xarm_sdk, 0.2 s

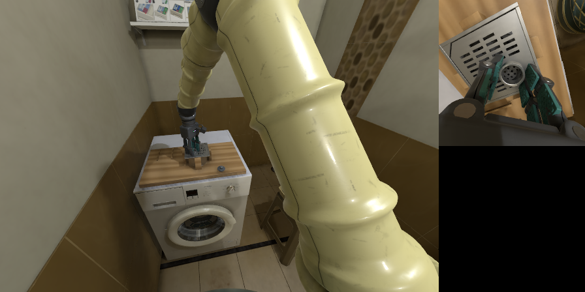R 784 -75 122, 1 -2 -100, -67 74 -2, 39. Camera 135 -26 563, 80 -24 -55, -29 -96 0
arm.set_servo_cartesian([784.1, -74.8, 122.2, -179.0, -0.3, -137.5])
arm.set_gripper_position(297)

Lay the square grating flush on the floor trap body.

arm.set_servo_cartesian([783.3, -74.8, 122.0, -178.9, -0.3, -137.5])
arm.set_gripper_position(412)
